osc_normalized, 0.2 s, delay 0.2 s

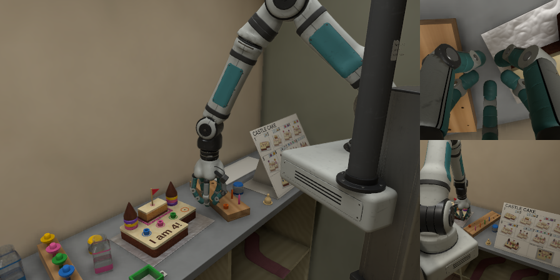R 386 327 938, 2 2 -100, 77 64 3, 28, tips 0 -22 147, 21 -7 146, 13 18 147, -13 18 146, -21 -7 146. Camera -439 674 1441, 87 -37 -31, -40 -92 -1

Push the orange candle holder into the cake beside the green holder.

[0.001, -0.111, -0.034, -0.005, 0.015, 0.038, 0.64, 0.000, 0.000, 0.000, 0.000, 0.000, 0.000, 0.000, 0.000, 0.000, 0.000, 0.000, 0.000, 0.000, 0.000, 0.000]
